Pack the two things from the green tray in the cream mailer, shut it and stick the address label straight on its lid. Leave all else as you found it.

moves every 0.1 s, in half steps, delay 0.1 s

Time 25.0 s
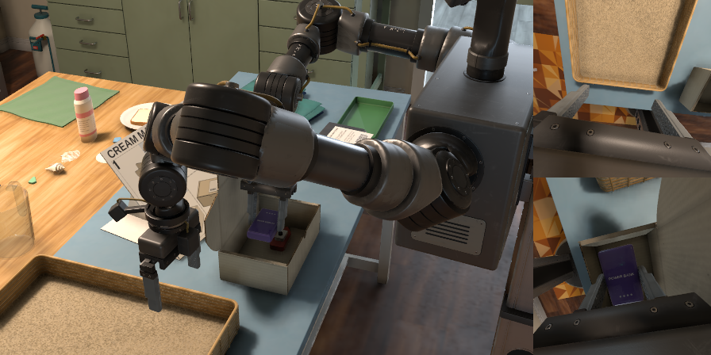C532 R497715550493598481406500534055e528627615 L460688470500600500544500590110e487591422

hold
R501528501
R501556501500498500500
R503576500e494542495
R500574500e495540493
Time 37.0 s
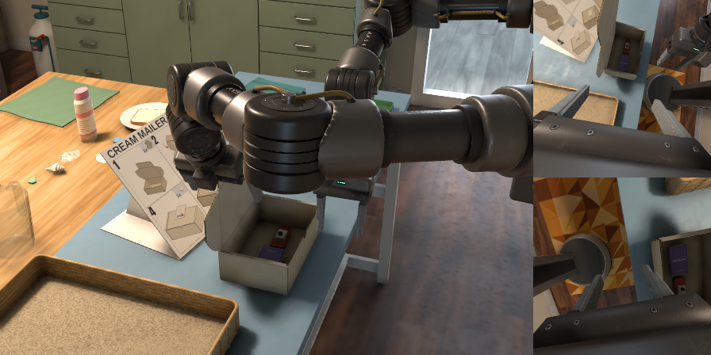C532 R534704531494598480405500531068e562609594 L481665507517587547594500466110e505595424

R474472618492502503500 L518586563500500500460e489542550
R474472613492500503500 L496574548500500500460e493532551
R472472608492500503500 L476562535500500500460e499524554
R475472606492500503500 L453548521501500501468
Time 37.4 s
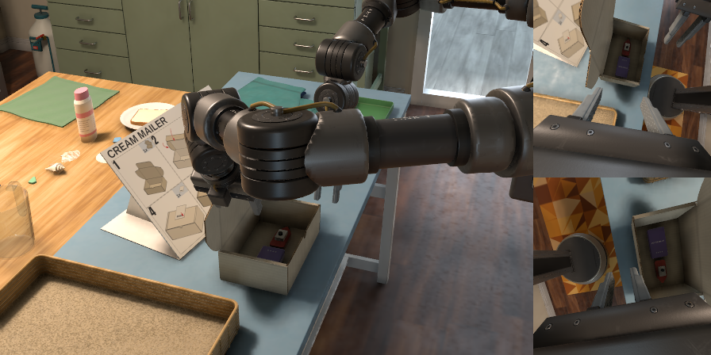C532 R528698554492596475405500532029e570604612 L485682519517587547594500466061e503605434

R474470607492502503500 L437540515
R472472611492502503500e541470552 L424536511
R472474611492502503500e535468538 L424532511
R471474610492500503500e529472530 L448520509
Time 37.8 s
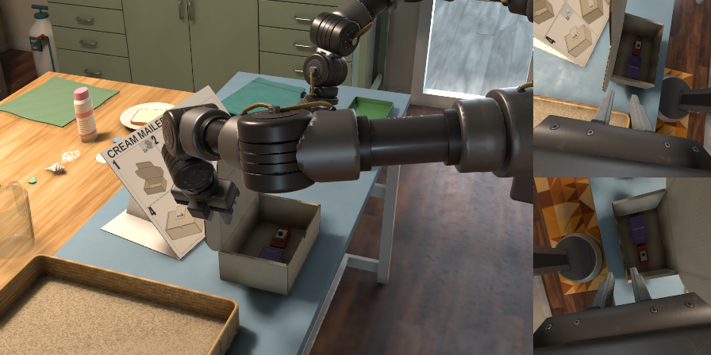C532 R523692575490595469405500532029e579600624 L473690521517586547594500466029e503609446

R471476604493500502500e521480522
R463480592493502502500
R452482578493502504500
R440496564492502503500
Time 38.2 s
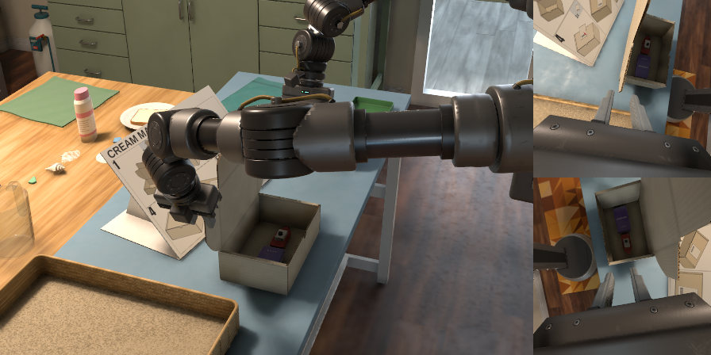C532 R517687596488592464406500533029e583597629 L467693523517587547594500466029e504611454

R430506555493500502500
R422512545493502502500
R423512535494502503500e436548407
R447508519
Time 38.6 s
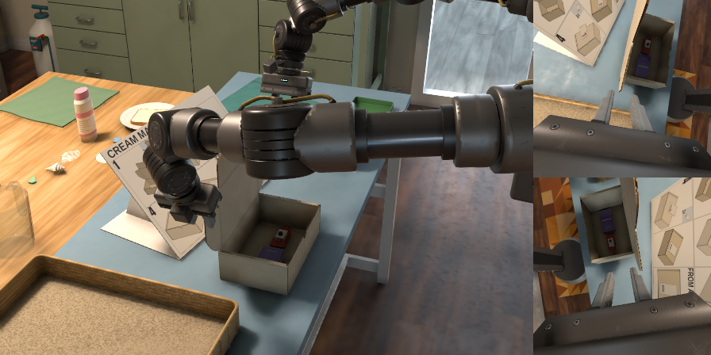C532 R504687607486590459406501533029e574603618 L467692523517587547594500466029e503611453

R475502506500500503500
R496502502
hold
hold
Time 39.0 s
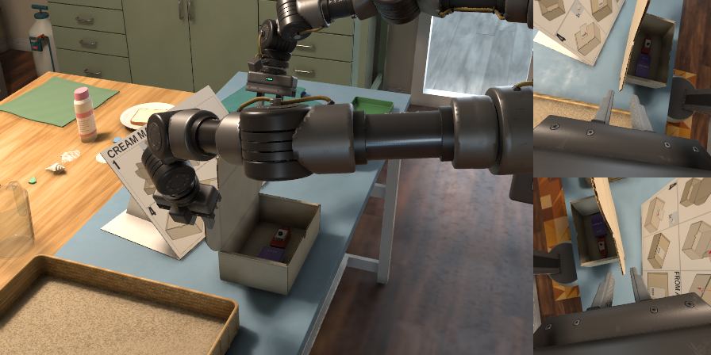C532 R497687609485589457406500534029e569608609 L467693522517587547594500466029e503611453

hold
hold
L497504497
R500502500
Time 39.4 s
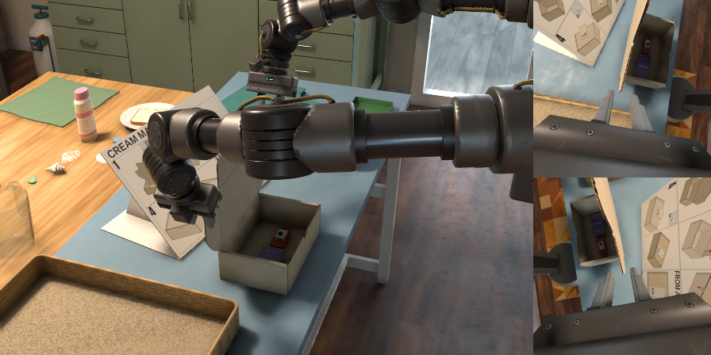C532 R497688610485589458406500534029e569608609 L467693523517587547594500466029e503611453

R500502500
hold
hold
L499502499
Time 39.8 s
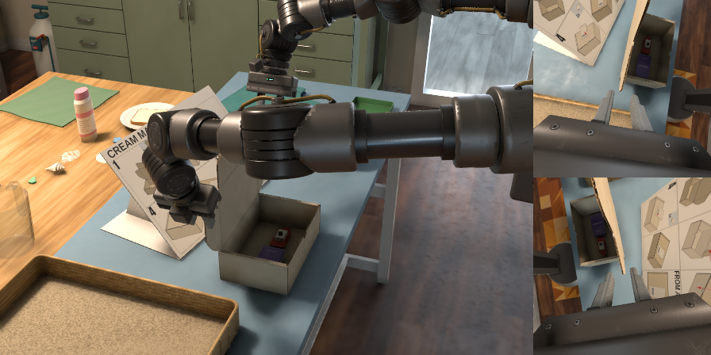C532 R497688610485589458406500534029e569608609 L467693523517587547594500466029e504611454

R498508496 L500508503
R495522490 L502520513
R495534485 L506532520
R494540483499500499500 L506536522499498499500
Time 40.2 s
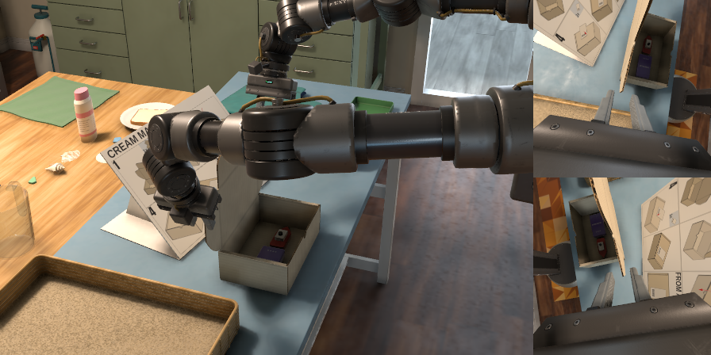C532 R497690608485589458406500534029e568610608 L467695524517587547594500466029e504612455

R492534485 L503534520
R494530486 L503528517
R495520490500500500471 L505522510500500500472
R500514494 L503510506
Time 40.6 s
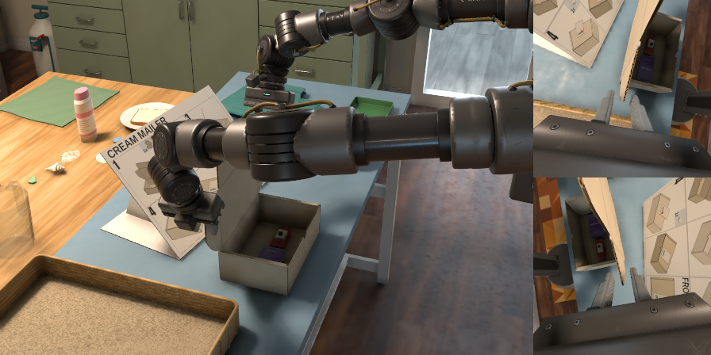C532 R496696605485589457406501534029e567616604 L468701527517587547594499467029e505616461

R499506499
hold
hold
hold
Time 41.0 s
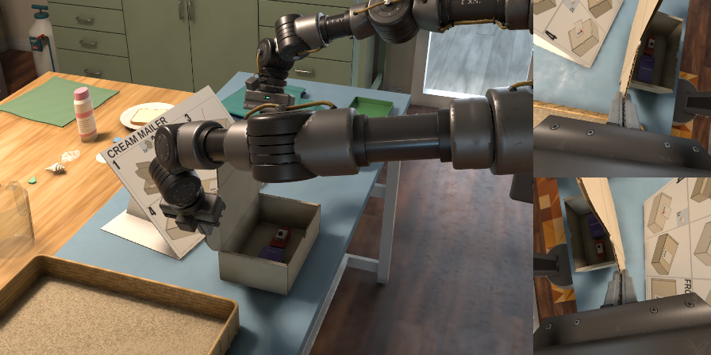C532 R496697605485589457406501534003e567617603 L468701528517587547594499467002e505617461

R500502500500502500500 L503502500500498500500
R503502500500508500500 L504502498500492500500
R507502498500516500500 L507504498500484500500
R510504495500524500500 L513504498500476500500
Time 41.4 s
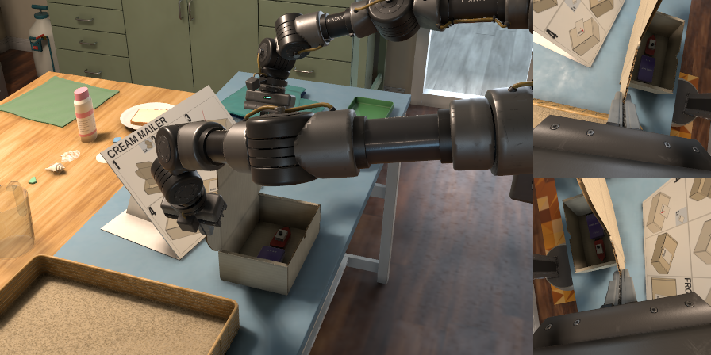C532 R496697605484589458407501537002e567616604 L468701528515587547595500470002e505617460

R513504495500530500500 L517504497500470500500
R514504491497536500500 L518504498500466500500
R514502491497540500500 L520502499501462499500
R514502488497540500500 L521502501501458499500
